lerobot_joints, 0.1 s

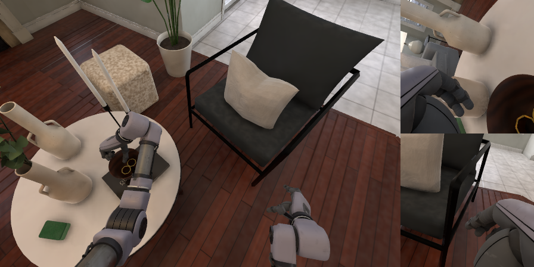R joints -22 -2 130 -13 -68 51, 371 -287 174, 26 28 -92, 71 -70 -2, 96, tips 15 -12 123, 26 105 124, 5 106 125, -16 106 122, -40 102 103. L joints 30 -2 67 -47 -111 59, 486 369 196, -47 9 -88, -19 -98 0, 50, tips 15 -14 124, 23 -79 125, 5 -79 125, -11 -40 66, -27 -37 60. Torso joints 230. Base. Camera 227 4 877, 51 3 -86, 7 -100 0
{"right_j1.pos": -22.0, "right_j2.pos": -2.2, "right_j3.pos": 130.1, "right_j4.pos": -13.5, "right_j5.pos": -67.9, "right_j6.pos": 51.2, "right_grip.pos": 100, "right_thumb_x.pos": 15.0, "right_thumb_y.pos": -12.1, "right_thumb_z.pos": 123.1, "right_index_x.pos": 25.9, "right_index_y.pos": 105.4, "right_index_z.pos": 124.4, "right_middle_x.pos": 5.0, "right_middle_y.pos": 106.3, "right_middle_z.pos": 125.3, "right_ring_x.pos": -16.1, "right_ring_y.pos": 106.2, "right_ring_z.pos": 121.7, "right_little_x.pos": -39.7, "right_little_y.pos": 102.0, "right_little_z.pos": 103.2, "left_j1.pos": 30.2, "left_j2.pos": -1.9, "left_j3.pos": 67.2, "left_j4.pos": -46.7, "left_j5.pos": -110.9, "left_j6.pos": 58.7, "left_grip.pos": 52, "left_thumb_x.pos": 15.1, "left_thumb_y.pos": -14.5, "left_thumb_z.pos": 124.1, "left_index_x.pos": 23.4, "left_index_y.pos": -79.4, "left_index_z.pos": 125.3, "left_middle_x.pos": 5.0, "left_middle_y.pos": -79.5, "left_middle_z.pos": 125.3, "left_ring_x.pos": -11.3, "left_ring_y.pos": -40.3, "left_ring_z.pos": 66.2, "left_little_x.pos": -27.0, "left_little_y.pos": -37.4, "left_little_z.pos": 59.9, "t1.pos": 230.0, "forward.pos": 0.0, "left.pos": 0.0, "turn_left.pos": 0.0}

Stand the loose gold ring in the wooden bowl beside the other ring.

{"done": true}
